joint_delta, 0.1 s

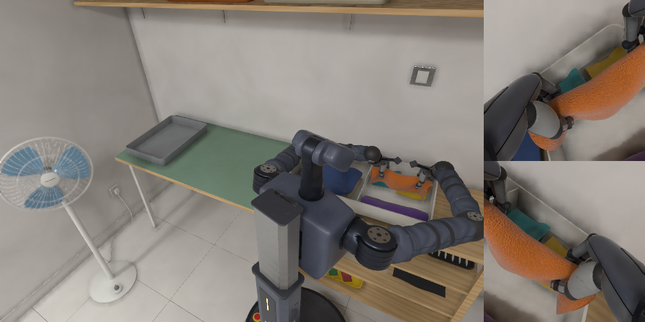R joints 85 32 -90 69 85 -45 17, 706 -118 870, 0 17 -98, 91 41 7, 12, tips 19 27 126, 21 55 127, 4 53 126, -13 48 122, -27 49 109. L joints 78 20 -81 85 40 -76 82, 660 26 869, 10 -14 -98, -98 -20 -7, 11, tips 13 -33 124, 22 -58 125, 4 -59 125, -12 -54 122, -27 -55 109. Torso joints 597. Base. Camera -549 -437 1880, 49 63 -60, 75 -66 -9

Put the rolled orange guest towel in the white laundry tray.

R494499499497499505496488t496509499i500496499m500498498r500500499l500500500 L501500488497500509508490t502494498i500504499m500502499r500501500l500500500 B500500500
